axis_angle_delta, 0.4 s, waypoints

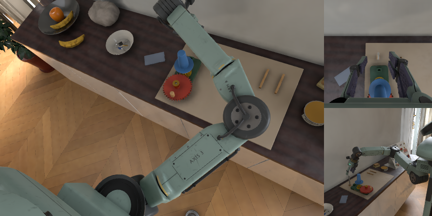R 837 138 168, 43 1 -90, 0 -100 -1, 56. Base. Camera 368 -155 816, 20 35 -92, 48 -85 -21

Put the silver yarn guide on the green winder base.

position: 0.1 -0.1 -0.5; rotation: -0.64 -0.76 -0.04 0.5
base: 0.0 0.0 0.0
